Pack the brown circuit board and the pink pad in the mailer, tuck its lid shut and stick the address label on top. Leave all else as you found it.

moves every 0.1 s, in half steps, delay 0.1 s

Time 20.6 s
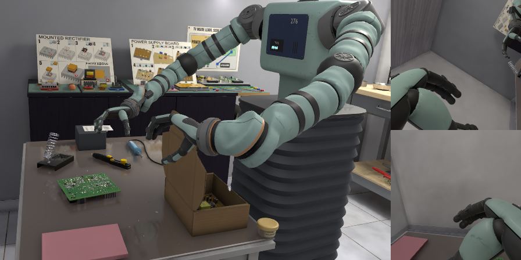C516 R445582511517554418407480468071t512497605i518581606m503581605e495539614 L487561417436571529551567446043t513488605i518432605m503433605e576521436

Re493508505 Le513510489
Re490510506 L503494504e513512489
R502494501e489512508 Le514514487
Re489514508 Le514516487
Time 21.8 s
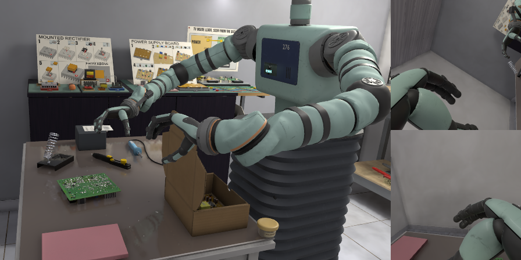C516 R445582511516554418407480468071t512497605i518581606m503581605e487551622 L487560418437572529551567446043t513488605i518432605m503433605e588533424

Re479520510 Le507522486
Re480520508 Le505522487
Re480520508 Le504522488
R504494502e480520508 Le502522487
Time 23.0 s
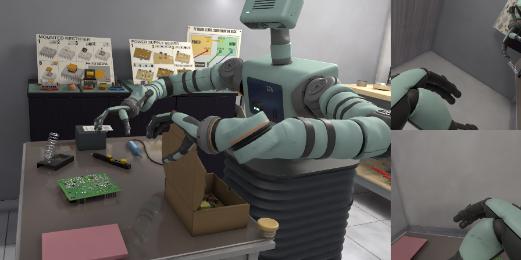C516 R445582511516554418407480468071t512497605i518581606m503581605e474566628 L487560417436572529551567446043t513488605i518432605m503433605e593547416

R502498501e478518500 Le496526491
Re478520500 Le495526493
Re478520500 Le495528493
Re479520498 L503498504e492530494
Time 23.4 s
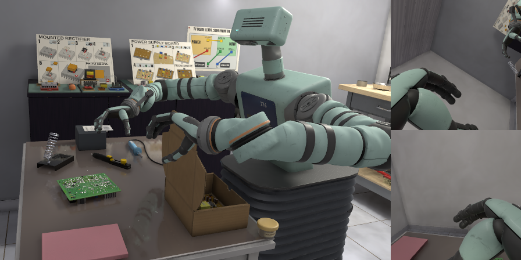C516 R445582511516554418407480468071t512497605i518581606m503581605e469570628 L487560417436572529551567446043t513488605i518432605m503433605e594552414

R501498503e483518498 Le492528494
Re486516497 Le491524495
Re487514498 Le491522495
Re488516496 L501500503e489522495
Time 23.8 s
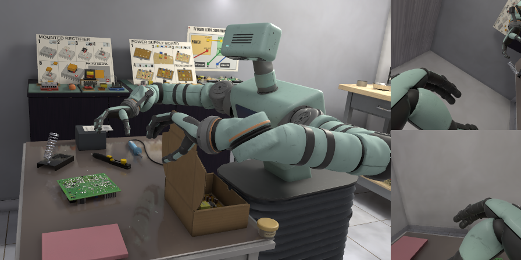C516 R445582511516554418407480468071t512497605i518581606m503581605e467572629 L487560418436572529551567446043t513488605i518432605m503433605e593555414

R502500501e488514496 Le488520496
Re490512497
hold
Re495510497 Le492514498
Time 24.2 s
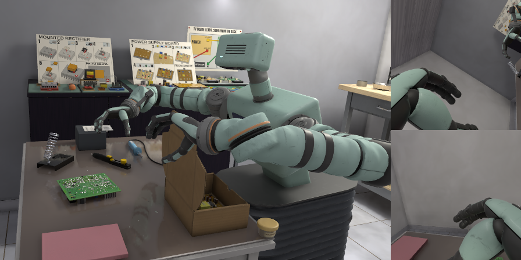C516 R445582511516554418407480468071t512497605i518581606m503581605e464574629 L487560417436571529551567446043t513488605i518432605m503433605e593559413

R504500502 L504502502
hold
hold
hold
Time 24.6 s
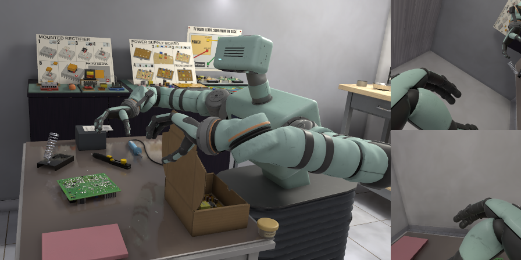C516 R445582511517554418407480468071t512497605i518581606m503581605e464575628 L487560417436571529551567446043t513488605i518432605m503433605e593560413

R501500503 L503498504
hold
hold
R499508484504500502500 L494520504496502500500
R496520464509500505500 L484542505488506501500
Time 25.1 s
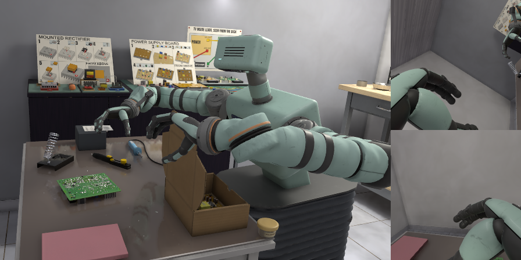C516 R445582511516554418407480468071t512497605i518581606m503581605e463576627 L487561418436572529550567445043t513488605i518432605m503433605e592560413

R492532446512500506500 L476562503482510500500
R493538436515500506500 L470576505479510498500
R494540429517500506500 L469580509476510499500
R494538429516500508500 L470580510476512499500
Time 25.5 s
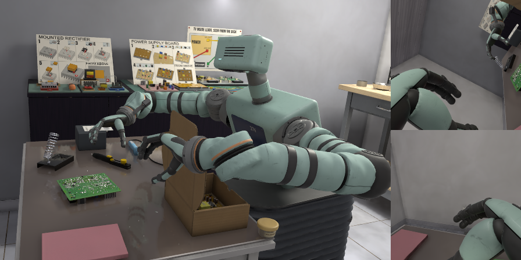C516 R443590498515563424408480466071t512497605i518581606m503581605e458582611 L481576418439575523546558433043t513488605i518432605m503433605e585567412

R494538429516502508500 L470580510476512499500
R492540428516502508500 L469580509476510499500
R492540428516500508500 L469580509476510499500
R492538433516500508500 L471578508476510499500
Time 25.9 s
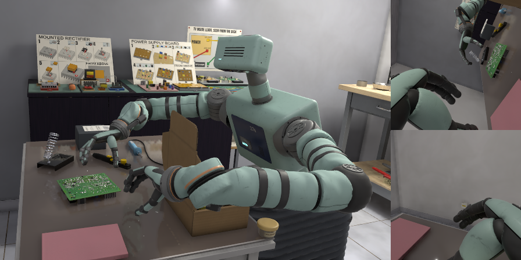C516 R441599484511572431409479463071t512497605i518581606m503581605e456585597 L475592419440579516541546421043t513488605i518432605m503433605e579573411

R494530445512502506500e502502431 L478562507480508499500
R497520462509502505500 L484542505485506499500
R497508483 L493520505
R499500497 L500502504
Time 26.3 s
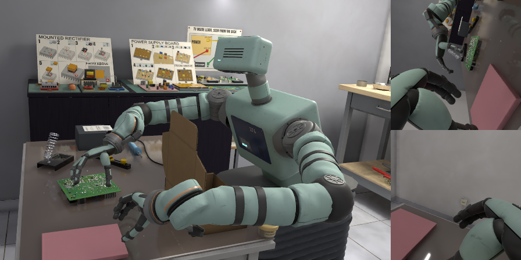C516 R439607472508579439410479461071t512497605i518581606m503581605e456585582 L469607420442581508535534413043t513488605i518432605m503433605e572579412

hold
hold
R501498503
hold
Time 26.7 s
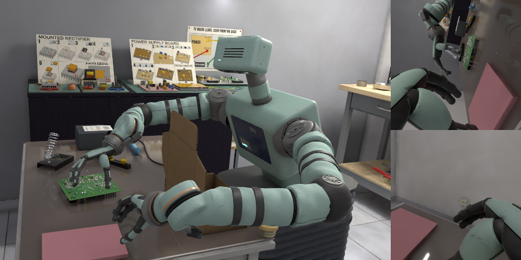C516 R439607471507579439410479461071t512497605i518581606m503581605e456585581 L469608420442581507535533412043t513488605i518432605m503433605e571579412

L501494503
L502494505
hold
R501498503
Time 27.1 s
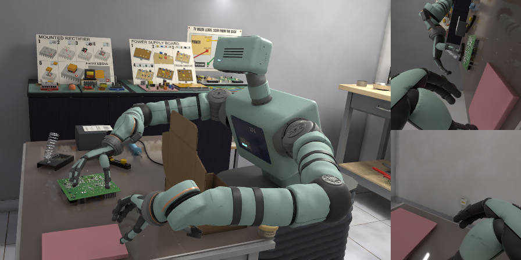C516 R439607471507579439410479462071t512497605i518581606m503581605e456585581 L469608420442581507535533412043t513488605i518432605m503433605e572579412

hold
L501496503
R499506493 L495504504
R494522477 L485520508
R488544458 L471540512497500501500
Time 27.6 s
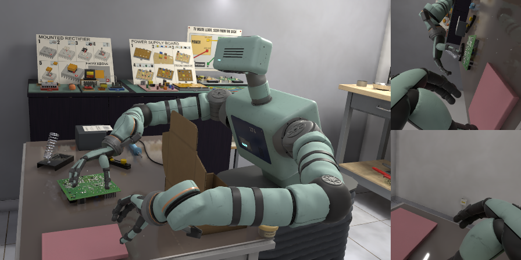C516 R439608470507579439410479461071t512497605i518581606m503581605e456586581 L468608421442581507535533412043t513488605i518432605m503433605e571579412

R485560438 L461556518
R486560439 L461556518
R491546452499502502500 L470544514
R495532470 L481530515
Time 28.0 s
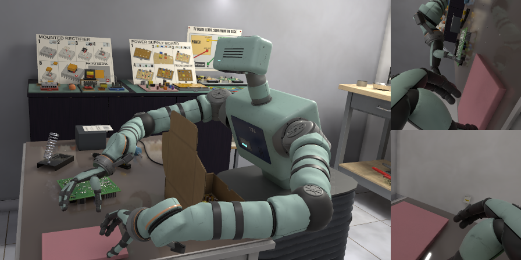C516 R436620458508579440410479461071t512497605i518581606m503581605e461592569 L460620423442581507535533412043t513488605i518432605m503433605e563586415

R501522485 L492520516
R504514493 L495512518
R505504494 L494504520
R505502496t500501500 L496496516502500501500
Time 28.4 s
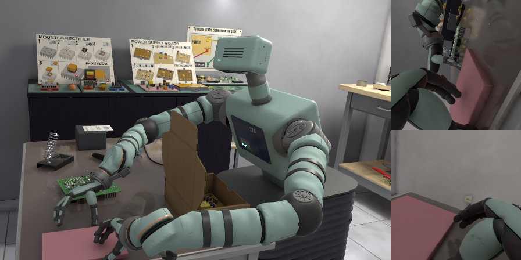C516 R435626453507579439410479462071t513498605i518581606m503581605e464595562 L457626427441581507535532412044t512488604i518432605m503433605e560589416

L499488506508500502500
Rt499501500 L500478500515500506500t501500500
L501466498524500510500
R501500503 L502460501529500513500t501499500
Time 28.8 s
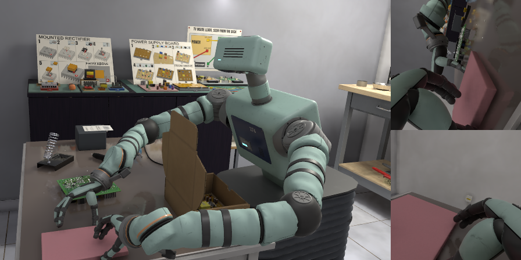C516 R435626452508579439410479462071t514497604i518581606m503581605e464595562 L457623428439578513534541415045t513490604i518432605m503433605e560591417

L501458503531500514500
R500500504t498501500 L500456504533500515500
L500458504536500514500
R499500506t497501500e499496497 L498460508536502514500t501498500
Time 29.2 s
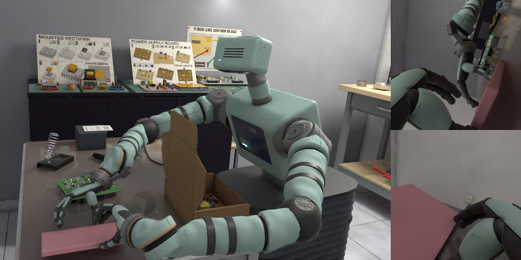C516 R435626453508579439410479462070t514498605i518581606m503581605e464595563 L457614428432566531529563428045t513490604i518432605m503433605e561595418

L499462511535500516500
R497500505t496501500 L498464513535500516500t501497500
R499500506t496501500 L497466514535500516500
R499500506t495501500 L494468517535500516500
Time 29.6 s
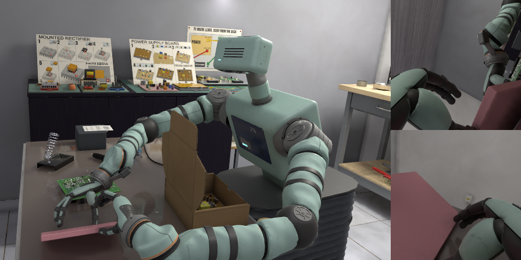C516 R435626453507579439410479462070t515498605i518581606m503581605e463594563 L456605430426548547521582447044t512489604i518432605m503433605e560601420

R499500506 L493472519536500514500
L494474520534500513500
R500500504t494501500 L494478521533500515500t503500500
L494490520524500510500t502501500i500505500m500505500
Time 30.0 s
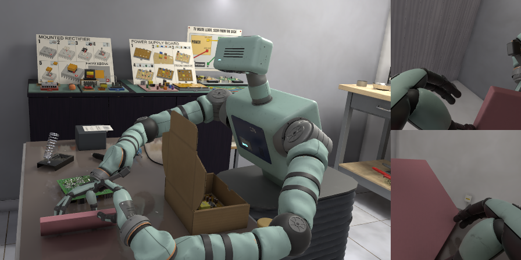C516 R435626454507579439410479462069t514499605i518581606m503581605e463594564 L455599433422527556512595470041t511486604i518432605m503433605e558608424

Rt494500499 L496510512
L501520503498500499500i500505500
L502524501488500496500i500505500m500505500
R502500501t493500499 L502524501481500493500i500505500
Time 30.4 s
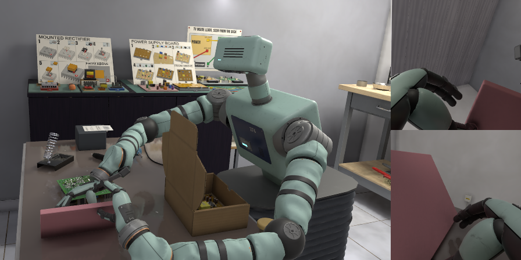C516 R435626454507579439410479462070t514499604i518581606m503581605e463594564 L454601435421522558509597476038t513487604i518437605m504437605e557611426

L504522497480500492500i500505500m500504500
R500500500 L505520496481500493500i500505500m500505500
R500500500 L504518493481500493500i500505500
R502500501t494500500 L504516493481500493500i500505500m500504500
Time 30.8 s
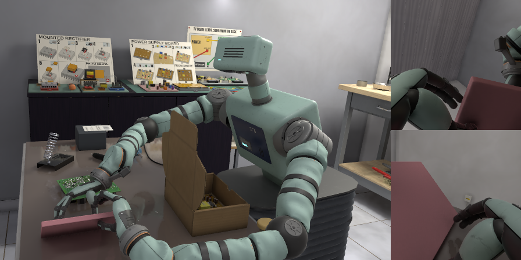C516 R435626454507579439410479462070t513498604i518581606m503581605e463594563 L455607433423535553515591462032t513487604i518443605m504443605e558607424

R502502501 L505514496483500494500i500505500m500505500
R502502501 L505512496488500494500i500505500
R503502499 L505510496491500495500i500505500m500505500
L502508496495500497500i500505500m500505500
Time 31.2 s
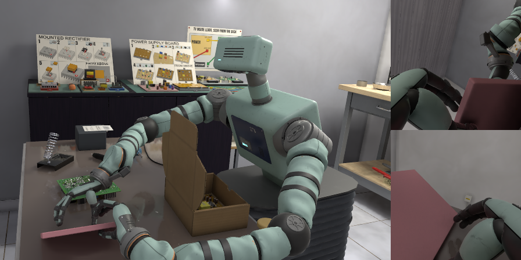C516 R435626454507579439410479462070t512498604i518581606m503581605e463594563 L455611432425544549519586452026t513487604i518449605m504448605e559605422

L502508496i500506500m500505500
Rt496500500 L503506499i500506500m500505500
Li500506500m500505500
Rt497500500 Lm500505500
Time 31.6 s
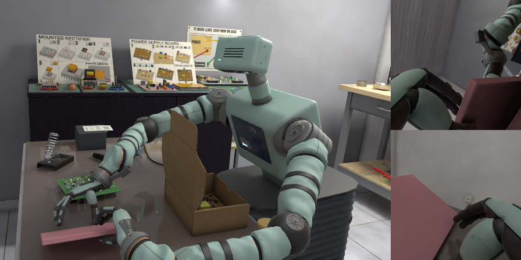C516 R435626453508579440410479462070t511498604i518581606m503581605e463594563 L456614431425545548519585451020t513487604i518455606m504454605e558605422

Lt500493500i500504499m500501500
Lt499495500i500501500m500502500
Lt499492500
Rt498500500
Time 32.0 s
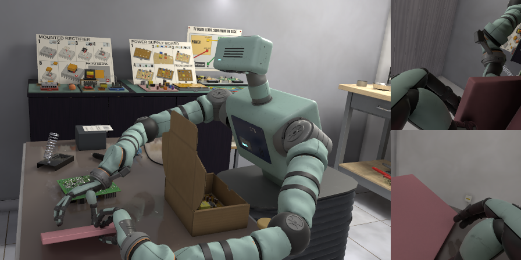C516 R435626453508579440410479462070t511498605i518581606m503581605e463594563 L456614431425545548519585451013t513483604i518459605m504457605e558605422

R500492504t500504500i500496500m500495500 L503486499t501492499i499505498m500501499
R497472514t501510500i500490500m500489500 L505470496t501488498i499510496m500503498
R495448531t502510500i500490500m500488500 L509452491t502484496i498513494m500504497
R494432555496502498500t501510500i500490500m500488500 L518440487499496502500
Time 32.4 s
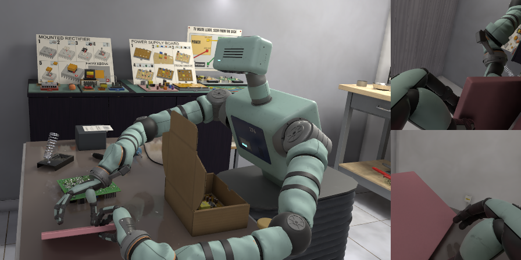C516 R434622455507579439410479462057t512504605i518574606m503574605e461592567 L456610429425545548520585451008t512480604i518461605m503459605e560603421

R497442575495506497500t501510500i500490500m500488500e473482569 L523444485499488502500t503481495i497512494m501506498
R504464589492508494500t500510500i500489500m500495500e479496584 L526454484500480500500
R506480598490510493500t500509500i500495500m500495500e487508592 L530464482500474500500
R507482600490510493500t500503500i500495500m500496500e494508596 L532468481500474500500
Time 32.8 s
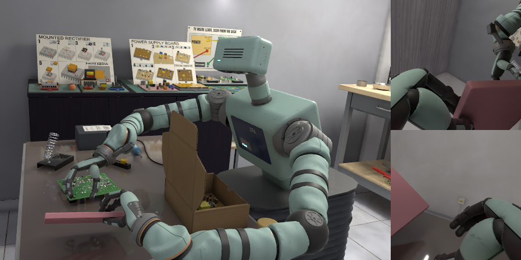C516 R434612472506576435408480468034t512515605i518562606m503562605e457590585 L461599425420546539525585453007t512480604i519462604m505459605e571600417

R509486601491510491500t500503500e501506595 L534470482502474501500
R508486598491510491500t501504499i500494499m500498499e505500595 L534470482501474503500
R507486600490510493500t500502500i500499500m500499500e512494596 L535472480500474500500
R507486600488510492500 L533474479500474500500t504481495m499506497
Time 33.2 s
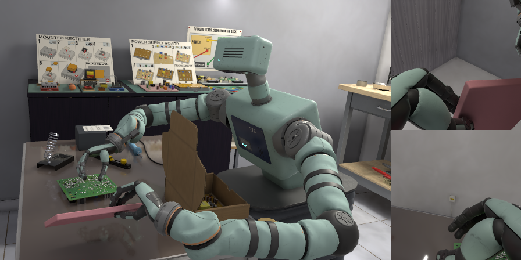C516 R435609493504570429404483477025t513520604i518557605m503558605e458590607 L468593420414545522534585459007t512480604i519462604m505459605e585598415

R507486600489510490500 L532472481499474502500
R508486598491510491500 L534472482500474500500
R510486599490510493500 L532470481500474500500
R509486601490510493500e545454593 L532472481499472502500
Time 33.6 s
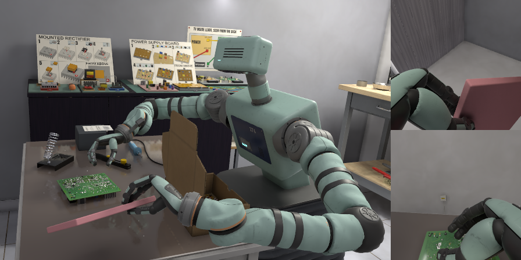C516 R437606512503565424402486485026t513520605i518559606m503558605e463587623 L474588415411546507541585466007t513480605i519461604m503460605e593595415

R506488589492508494500 L530476482499476502500
R506490568494506495500 L523480487500482500500
R503494542496504495500 L514488491500488500500
R502496519 L506494496
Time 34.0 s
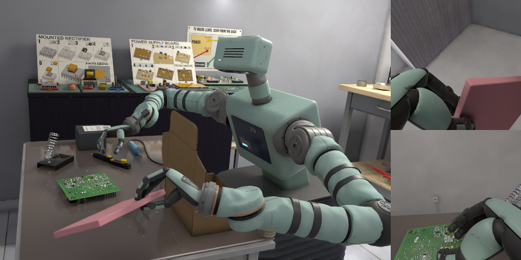C516 R438603532500559420401490493026t513520605i518559606m503558605e474576643 L480583410412545490547585474007t513480605i519461604m503460605e602591415

hold
hold
hold
hold
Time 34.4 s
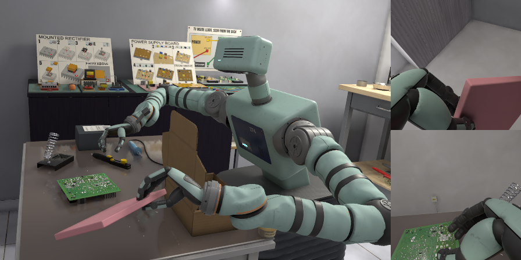C516 R438603533500559419401491493026t513520605i518559606m503558605e474576643 L481583409412545489547585474007t513480605i519461604m503460605e602591415

hold
L504496502
R504498502
hold
R502496501
hold
R502496501 L503496504
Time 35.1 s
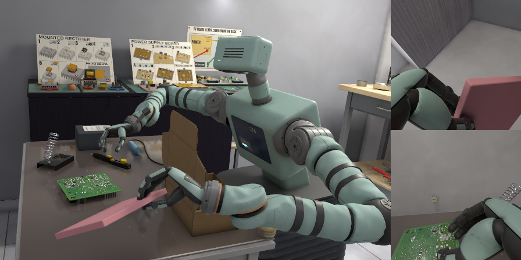C516 R438603533500559419401491493026t513520605i518559606m503558605e474576643 L481583409412545489547585474007t513480605i519461604m503460605e602591415

R504486502e501506498 L504484505e497492501
R504468502e507508499 L505466503499500502500e498474504
R504454505499500502500e513502497 L505452503e497458505
R504446505e513494496 L507444504e497448505
